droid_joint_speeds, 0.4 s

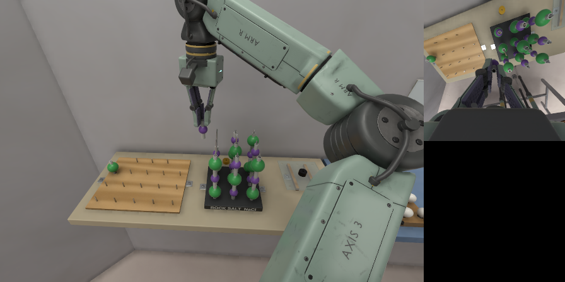R joints 42 117 -65 89 -61 113 -107, 677 72 261, 0 0 -100, -26 -97 0, 8. Torso joints 605. Camera 243 8 501, 81 8 -58, 9 -100 0

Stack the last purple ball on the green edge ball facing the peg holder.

[0.13, -0.03, 0.04, 0.00, -0.03, 0.04, -0.13, 0.93, 0.001]
